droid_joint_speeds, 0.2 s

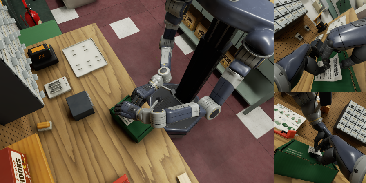R joints -8 1 -30 99 -68 -41 76, 529 -20 976, 73 9 -68, 68 -11 72, 19, tips 14 28 124, 23 62 125, 6 62 125, -10 41 63, -22 40 57. L joints 5 45 -28 65 62 -69 -52, 582 -44 974, 10 -29 -95, -29 91 -30, 40, tips 15 -20 124, 21 -74 126, 4 -75 126, -12 -75 122, -27 -77 109. Torso joints 642. Base. Camera 826 245 1899, -35 -32 -88, -73 68 5

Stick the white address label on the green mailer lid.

[-0.01, -0.05, -0.01, 0.05, -0.02, -0.02, -0.01, 0.81, 0.000, 0.000, 0.000, 0.000, 0.000, 0.000, 0.000, 0.000, 0.000, 0.000, 0.000, 0.005, 0.000, 0.000, 0.000, 0.00, 0.00, 0.00, 0.00, 0.00, 0.00, 0.00, 0.53, 0.000, 0.000, 0.000, 0.000, 0.000, 0.000, 0.000, 0.000, 0.000, 0.000, 0.000, 0.000, 0.000, 0.000, 0.000, 0.000, 0.000, 0.000, 0.00]
